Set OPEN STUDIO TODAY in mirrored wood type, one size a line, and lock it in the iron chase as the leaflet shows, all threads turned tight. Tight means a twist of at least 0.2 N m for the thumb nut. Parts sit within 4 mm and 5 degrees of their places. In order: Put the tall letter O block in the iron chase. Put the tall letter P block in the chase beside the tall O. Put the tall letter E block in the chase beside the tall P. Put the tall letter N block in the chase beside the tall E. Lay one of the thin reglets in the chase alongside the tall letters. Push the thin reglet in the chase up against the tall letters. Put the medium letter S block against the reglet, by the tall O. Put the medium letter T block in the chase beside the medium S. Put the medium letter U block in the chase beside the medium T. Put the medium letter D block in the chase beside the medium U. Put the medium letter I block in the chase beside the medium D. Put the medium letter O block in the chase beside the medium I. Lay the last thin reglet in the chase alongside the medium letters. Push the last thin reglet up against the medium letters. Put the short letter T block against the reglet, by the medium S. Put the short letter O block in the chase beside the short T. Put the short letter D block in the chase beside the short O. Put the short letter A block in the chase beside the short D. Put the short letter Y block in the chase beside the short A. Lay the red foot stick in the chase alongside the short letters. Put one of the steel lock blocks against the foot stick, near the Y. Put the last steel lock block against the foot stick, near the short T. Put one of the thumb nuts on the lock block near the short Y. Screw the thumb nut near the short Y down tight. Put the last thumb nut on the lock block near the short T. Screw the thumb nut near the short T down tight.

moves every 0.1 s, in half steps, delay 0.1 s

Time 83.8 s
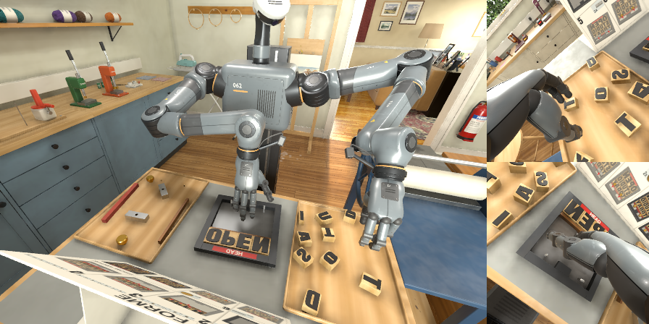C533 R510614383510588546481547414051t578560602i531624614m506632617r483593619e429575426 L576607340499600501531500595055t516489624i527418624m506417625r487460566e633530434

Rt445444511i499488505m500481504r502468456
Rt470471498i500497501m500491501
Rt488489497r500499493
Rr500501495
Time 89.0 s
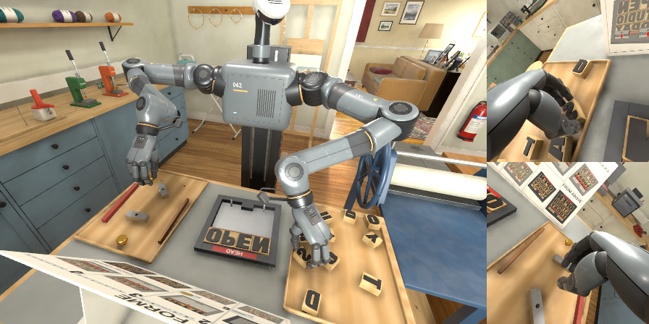C533 R429606387501600500479500402018t517529624i525564624m506564624r487540567e390549492 L540625337499600502445498583037t517480624i526426625m506426625r487460562e609558395

L487444508500504500500e500470497
L470454517500512500500m500506498r500499497
L450474528500520500500
L426490540500530500500
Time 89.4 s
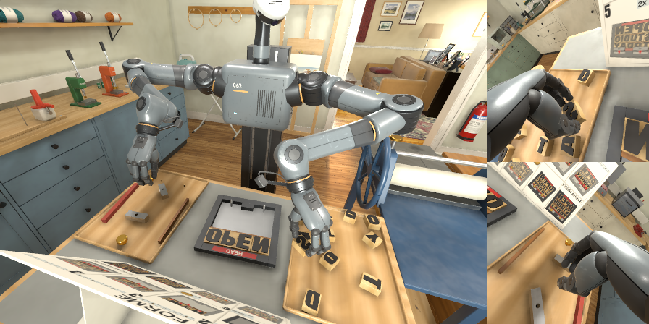C533 R429606388501600500479500402018t517529624i525564624m506564624r487540567e390549492 L537615339499600501448499586037t517480624i526427625m506427624r487459559e609553395

L408496547500538500500r500499499
L399500553500542500500
L397500556500542500500e453508476
L394500556502542501500e445504474
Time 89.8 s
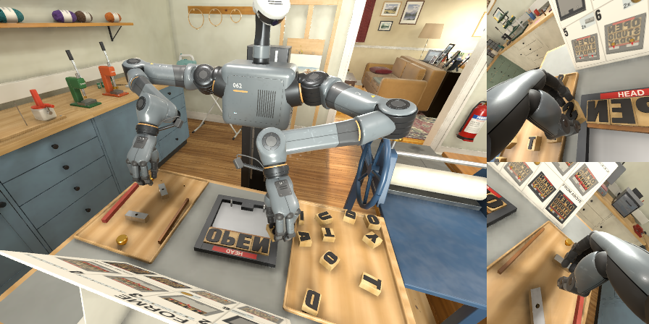C533 R429606388500600500479500402018t517529624i525564624m506564624r487540567e390549492 L519613349500600501472499596037t517480624i526427625m506427624r487458557e602556391

R500500500 L394498556502542501500
L398500554500542500500
L405502552500540500500
L424508543502532501500
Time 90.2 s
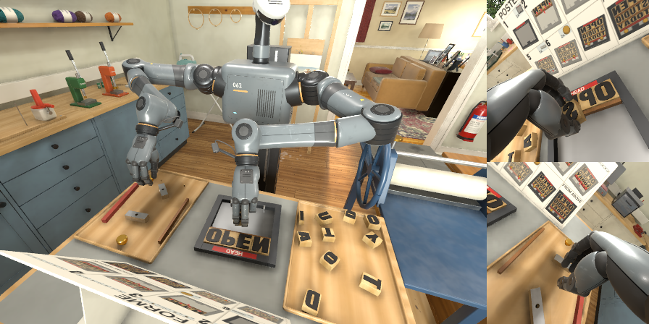C533 R429606388500600500479500402018t517529624i525564624m506564624r487540567e390549492 L497613361501600501504499600037t517480624i526427625m506427624r487458557e589558386

L444518533500524503500e463508493
L467528518499514502500
L485532507
L496522502502502501500
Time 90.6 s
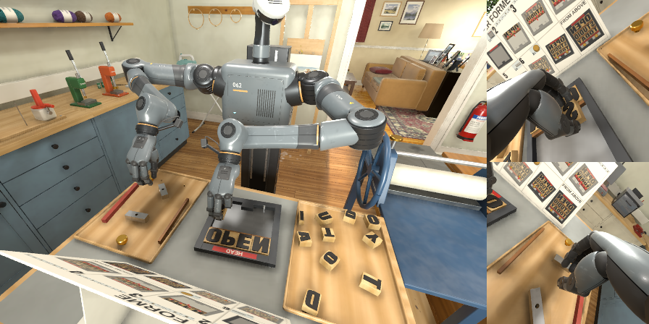C533 R428606388500600500479500402018t517529624i525564624m506564624r487540567e390549492 L483617368501600501522499597037t517480624i526427625m506427624r487458557e581560383

hold
L502500501
hold
hold
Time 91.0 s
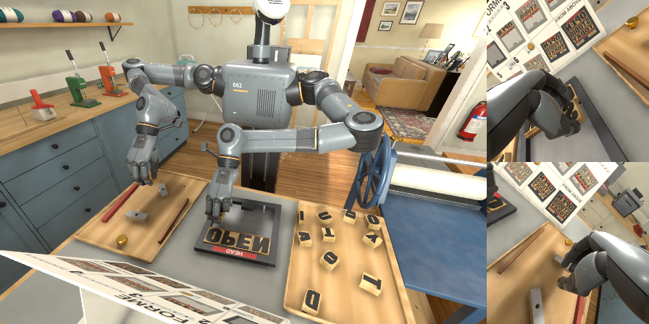C533 R429606387501600500479500402018t517529624i525564624m506564624r487540567e390549492 L483620368500600502523498597037t517480624i526427625m506427624r487458557e580561384

hold
L502510501493498502500
L502518504486498505500
L501522506485500504500
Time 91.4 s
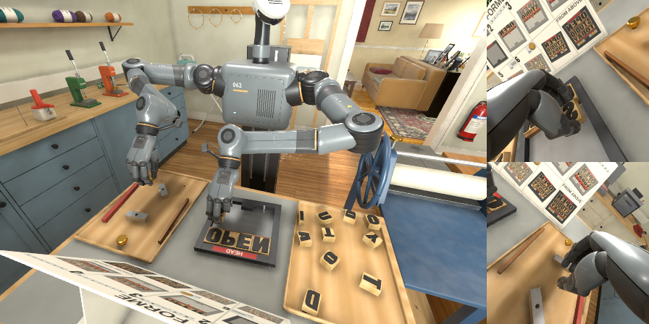C533 R429606387501600500479500402018t517529624i525564624m506564624r487540567e390549492 L483621368499600498522502597037t517480624i526427625m506427624r487458557e580562384

L499522504488500503500
L499520502490500503500
L497514500
L499508502
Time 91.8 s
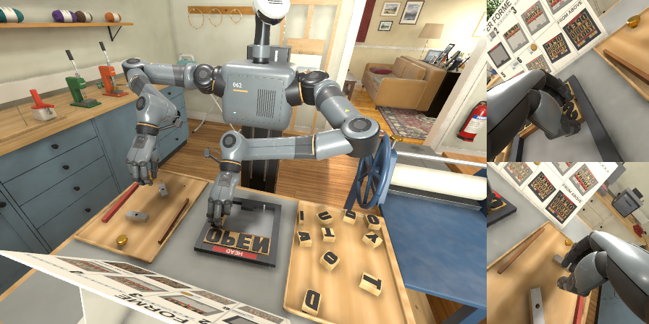C533 R429606387501600500479500402018t517529624i525564624m506564624r487540567e390549492 L483625368497599490522511597037t517480624i526427625m506427624r487458557e580566384

hold
L500500500
hold
Lt501490498i500505499m500504499
Lt500497500i500502500m500502500
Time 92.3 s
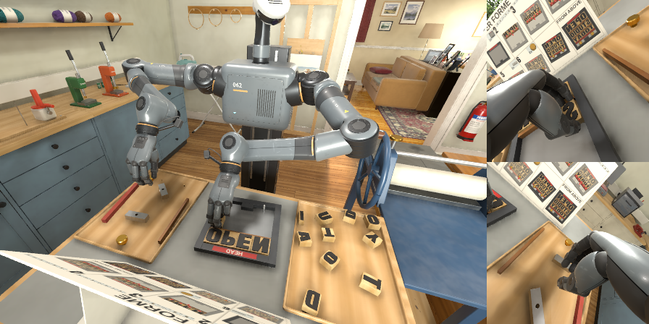C533 R429606387501600500479500402018t517529624i525564624m506564624r487540567e390549492 L483626368497599490522511597037t517480624i526427625m506427624r487458557e580566384

Lt500501500i500499500m500499500
Lt500501500m500499500
Lt500501500i500498500m500498500
Lt500502500i500497500m500498500
Lt500504500i500496500m500496500
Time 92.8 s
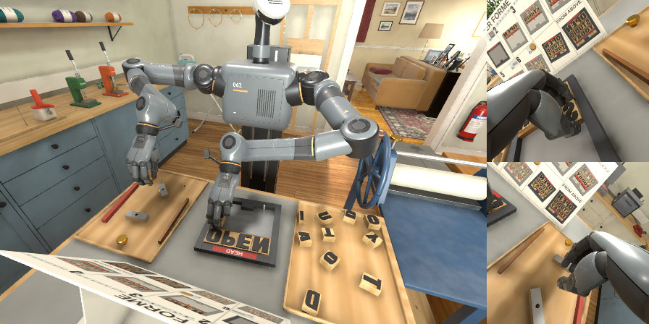C533 R429606387501600500479500402018t517529624i525564624m506564624r487540567e390549492 L483626368497599490522511597041t516483624i526425625m506425625r487458557e580566384

Lt500503500m500498500r500501502
Lr500501505
Lr500502506
L500496500t500499500r500501506
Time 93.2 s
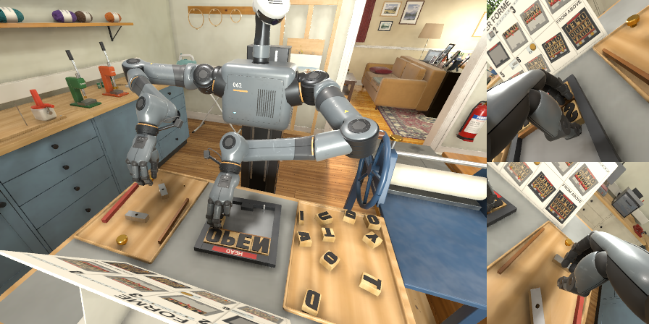C533 R429606387501600500479500402018t517529624i525564624m506564624r487540567e390549492 L483626368497599490522511597047t516486624i526421625m506422625r487459559e580566384

L500482500r500500505
L503468500r500500503
L512458494500496500500m500499500e512472497
L524456488500490500500
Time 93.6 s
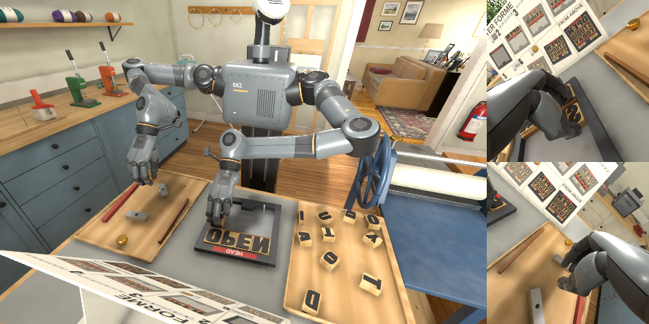C533 R429606387501600500479500402018t517529624i525564624m506564624r487540567e390549492 L483623368497599490522511597047t516485624i526421625m506422625r487460566e580565384

L543470479500484500500
L560488469503478500500
L581496458504470498500
L596500451504464498500e557486517
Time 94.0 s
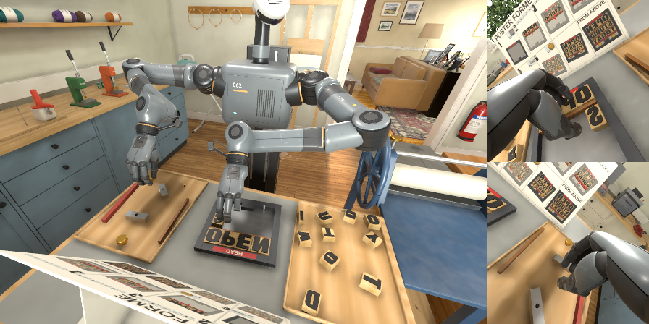C533 R428606388501600500479500402018t517529624i525564624m506564624r487540567e390549492 L491616364498599490511510599047t516485624i526421625m506421625r487460566e587561385

L603500447503462500500e563480522
L605500445504462501500e561482525
L603500447504462501500e555480526
L602500446503462500500
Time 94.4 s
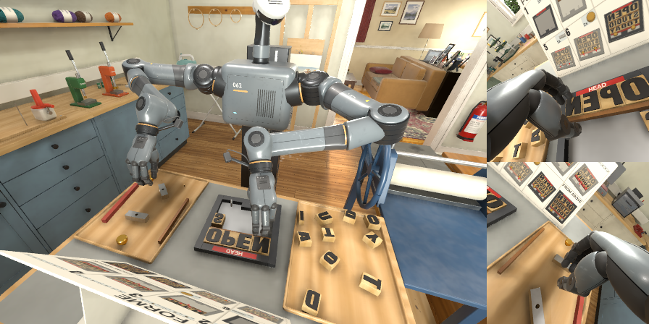C533 R429606387501600500479500402018t517529624i525564624m506564624r487540567e390549492 L513616353500600493484507598047t516485624i526421625m506421625r487460566e600558390

L602500446503462500500
L603498447503462500500
L605500448503462500500
L605500445504462501500e530480520
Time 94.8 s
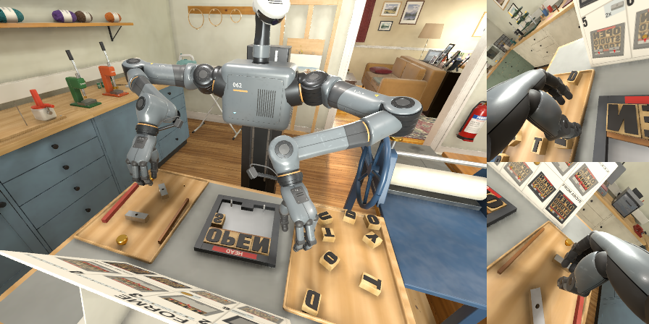C533 R429606387501600500479500402018t517529624i525564624m506564624r487540567e390549492 L535616342501600496457504590047t516485624i526421625m506421625r487460566e610554396

L605500445504462501500e521478518
L602496446502462501500
L600498449502462501500
L596500451502464501500
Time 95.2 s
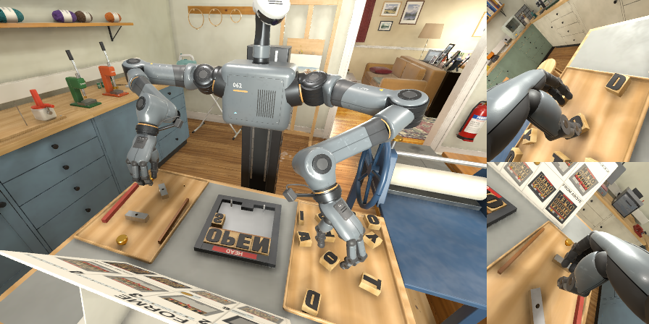C533 R429606387501600500479500402018t517529624i525564624m506564624r487540567e390549492 L558616330500600499433501574047t516485624i526421625m506421625r487460566e615551400

L580508459502472501500
L559516471502480501500
L535526483500488500500
L516530492500494500500
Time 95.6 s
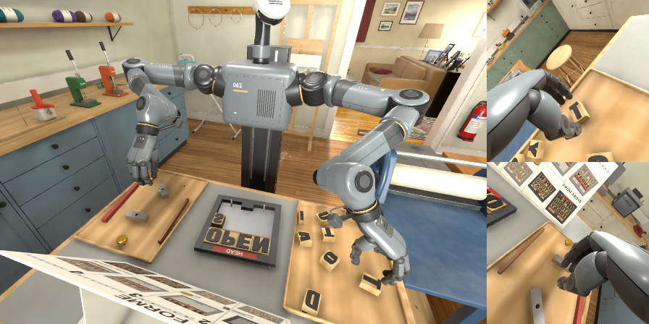C533 R429606387500600500479500402018t517529624i525564624m506564624r487540567e390549492 L575618321499600501418498558047t516485624i526421625m506421625r487460566e617551402

L504520498
L503506500498498499500
L500500500
hold
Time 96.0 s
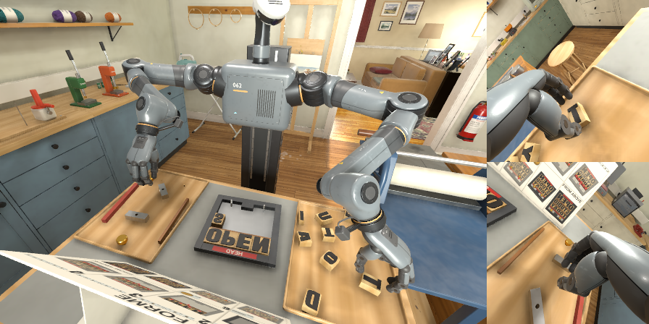C533 R429606387501600500479500402018t517529624i525564624m506564624r487540567e390549492 L577622320499600501417498555047t516485624i526421625m506421625r487460566e616553401

L500502500
L500508500
L499518502
L499522502
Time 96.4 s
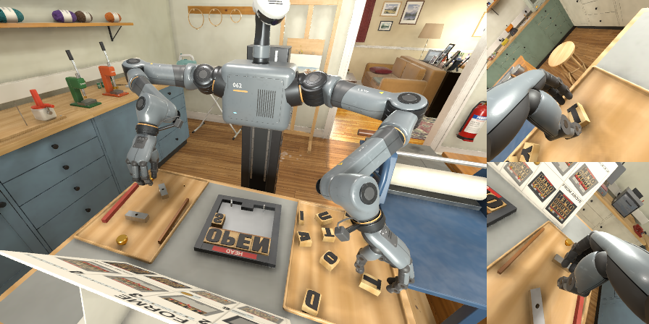C533 R429606387501600500479500402018t517529624i525564624m506564624r487540567e390549492 L577623320499600501417499555047t516485624i526421625m506421625r487460566e616553401

L500520500
L500512500
hold
hold
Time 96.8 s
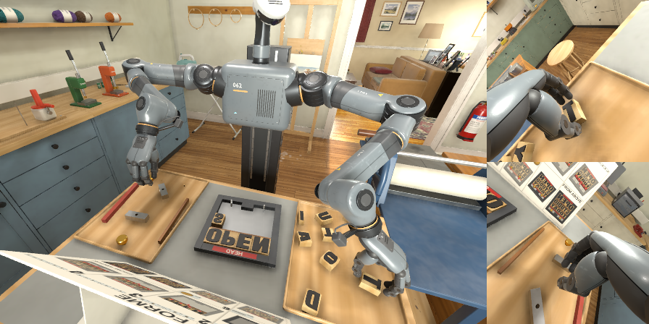C533 R429606387501600500479500402018t517529624i525564624m506564624r487540567e390549492 L577627320499600501417499555047t516485624i526421625m506421625r487460566e616555401

hold
Lt500495500i500505500m500505500
hold
Lt500495500i500505500m500505500
Lt500500499i499506500m500505500
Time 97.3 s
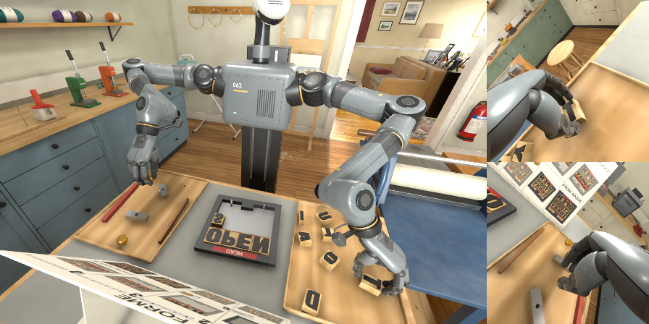C533 R429606387501600500479500402018t517529624i525564624m506564624r487540567e390549492 L577627320499600501417499555042t516483624i526424625m506424625r487460566e616555401

Lt501496499i500502499m500502499
Lt501489498i500503499m500503499r500500498
Lt501484497i500504499m500504498r500500497
Lt501486498
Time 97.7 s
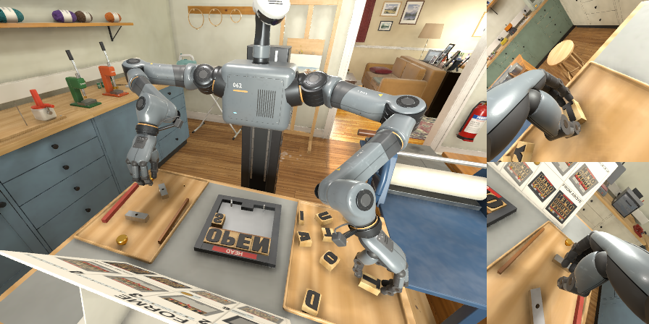C533 R429606387501600500479500402018t517529624i525564624m506564624r487540567e390549492 L577627320499600501417499555039t517481623i526426624m506426624r487460566e616555401

L500492500i499507499m500506498r500500497
L500476500r500500497e501482498
L499456502500502500500
L492442504r500500497
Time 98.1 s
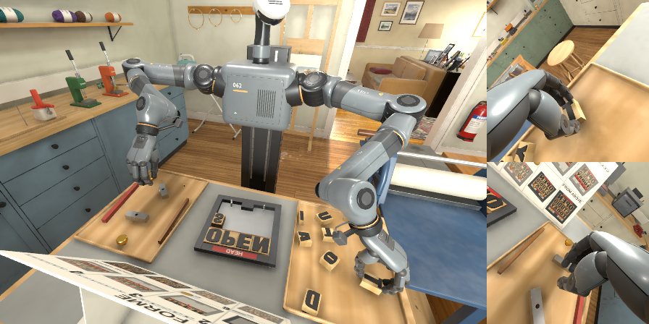C533 R429606387501600500479500402018t517529624i525564624m506564624r487540567e390549492 L577625320499600501416499555037t516480623i526426625m506426624r487460562e616554401

L480444510500508500500
L464462518502514501500
L446480530500522500500m500506499r500499498
L426492540501530498500
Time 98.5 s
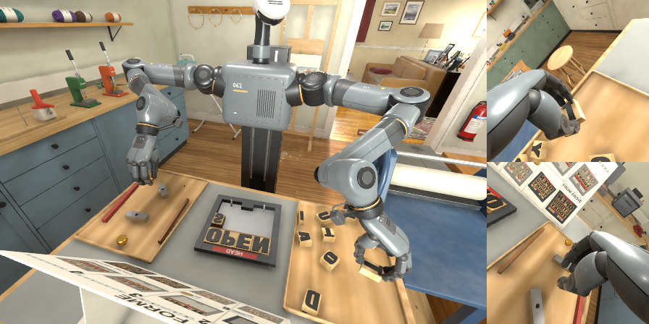C533 R429606388501600500479500402018t517529624i525564624m506564624r487540567e390549492 L574615322499600500419499559037t516480623i526426625m506426624r487460559e617549402

L410498548501536498500
L399500553500540500500r500499499e488504489
L398500554502540501500e488502486
L398500554502540501500e479506482
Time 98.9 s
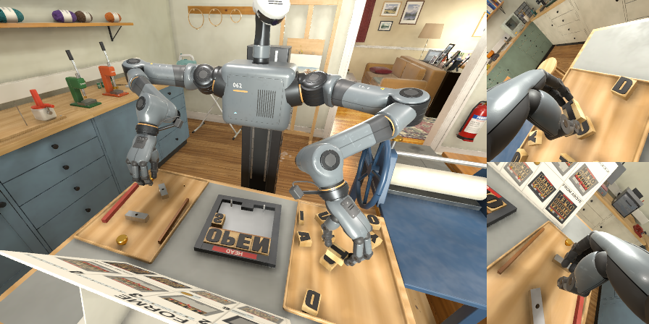C533 R429606387500600500479500402018t517529624i525564624m506564624r487540567e390549492 L555613332500600501438499578037t516480623i526426625m506426624r487459557e616550401

L398500554500542500500e475512479
L398500554499542502500e472514477
L400500555502540501500e465512474
L400500555502540501500
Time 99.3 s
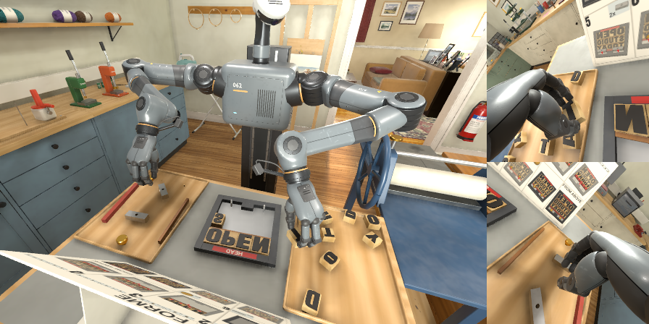C533 R429606387501600500479500402018t517529624i525564624m506564624r487540567e390549492 L532613344500600500465500594037t516480623i526426625m506426624r487458557e610552396

L398500554502542501500
L399500553500542500500
L402500552499540502500e449514475
L406498550500536503500e448506477
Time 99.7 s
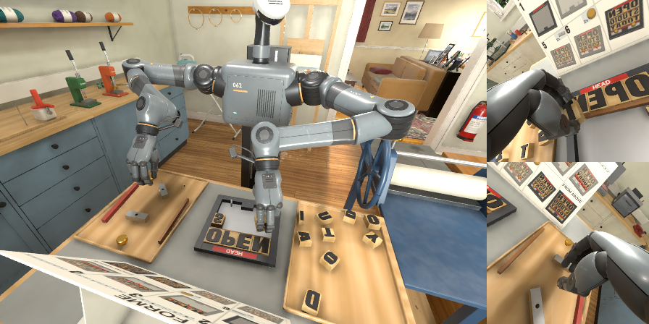C533 R429606387500600500479500402018t517529624i525564624m506564624r487540567e390549492 L511613356500600501495499600037t516480623i526426625m506426624r487458557e601556390

L421504544502532501500
L438516534500526500500
L460528520500516500500
L480534510500508503500
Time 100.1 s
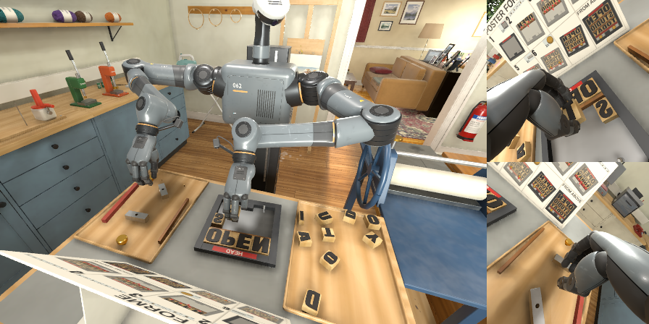C533 R428606388501600500479500402018t517529624i525564624m506564624r487540567e390549492 L493615365500600501519499598037t516480623i526426625m506426624r487458557e590558386

L494528505
hold
L500502500500500500500
hold
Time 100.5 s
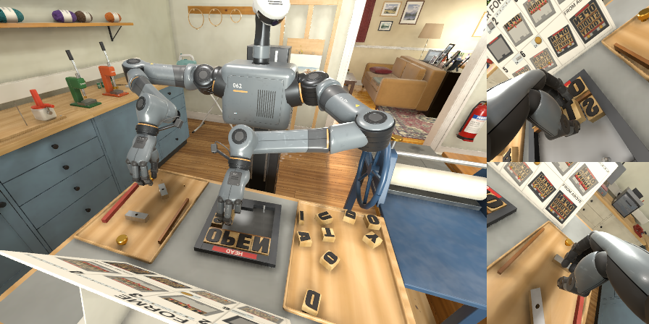C533 R429606387501600500479500402018t517529624i525564624m506564624r487540567e390549492 L491620366499600501523499597037t516480623i526426625m506426624r487458557e588562386

hold
L502510501492500501500
L505518504486500502500
L502522507485500504500
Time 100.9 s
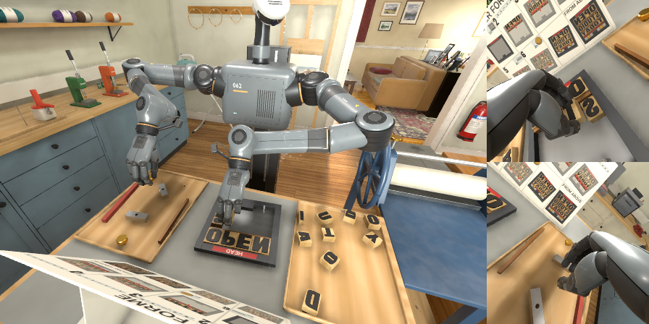C533 R429606387501600500479500402018t517529624i525564624m506564624r487540567e390549492 L491621366499600499523501597037t516480623i526426625m506426624r487458557e588562386

L501522506485500504500
L499518504490500503500
L499516502e497504500
L497508500
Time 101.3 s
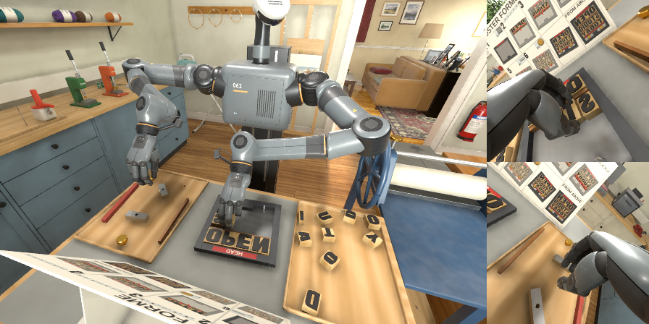C533 R429606388501600500479500402018t517529624i525564624m506564624r487540567e390549492 L491625367497599489523511597037t516480623i526426625m506426624r487458557e588566386

hold
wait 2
Lt501494499i500503499m500503499
Lt500499500i500501500m500501500
Lt500501500i500499500m500499500
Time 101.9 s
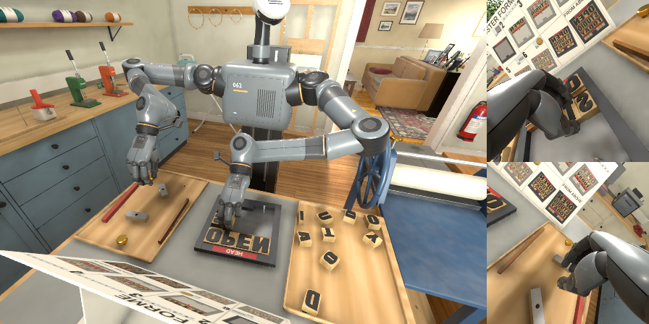C533 R429606387501600500479500402018t517529624i525564624m506564624r487540567e390549492 L490626367497599489522511597038t516480623i526426625m506426624r487458557e588566386

Lt500501500i500498500m500498500
Lt500502500i500497500m500497500
Lt500503500i500497500m500497500
Lr500500502
